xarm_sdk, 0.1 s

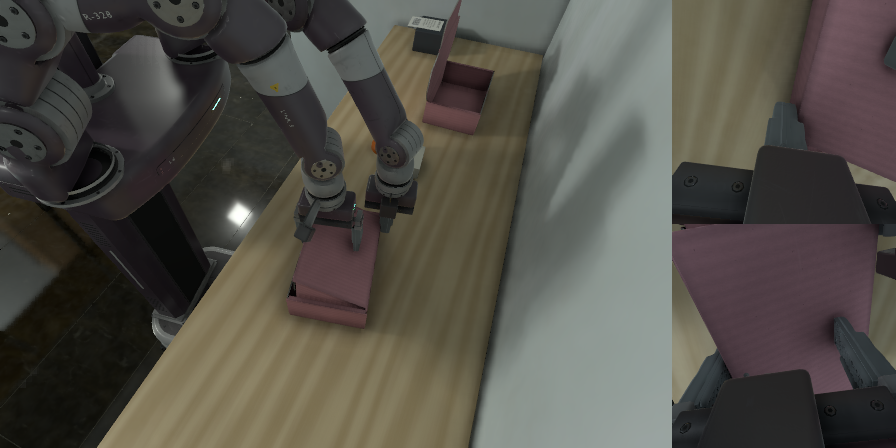R 423 -71 99, 5 1 -100, 100 6 6, 94. L 521 18 65, 1 -1 -100, -100 -6 -1, 0. Base. Camera 540 -480 714, -15 58 -80, 97 26 0
right.set_servo_cartesian([423.2, -71.0, 99.3, 176.8, -0.1, 93.2])
right.set_gripper_position(850)
left.set_servo_cartesian([521.1, 18.4, 64.6, -179.5, -0.4, -86.8])
left.set_gripper_position(0)
base.move(0.0, 0.0, 0.0)

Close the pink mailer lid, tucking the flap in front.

right.set_servo_cartesian([413.4, -72.1, 88.5, 179.0, -0.2, 93.2])
left.set_servo_cartesian([521.3, 18.4, 64.8, -179.6, -0.4, -86.8])
left.set_gripper_position(4)
base.move(0.1, 0.0, 0.0)
